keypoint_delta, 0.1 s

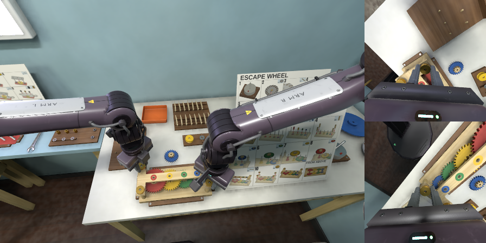R 93 570 220, 0 100 0, -79 0 62, 26. L -149 569 282, 0 100 0, 55 0 83, 26. Base. Head -6 49. Camera 666, 0 75 66, 100 0 0

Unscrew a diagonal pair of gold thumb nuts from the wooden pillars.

R500500500519499502482500499 L499500500497500519503500482 B500500500
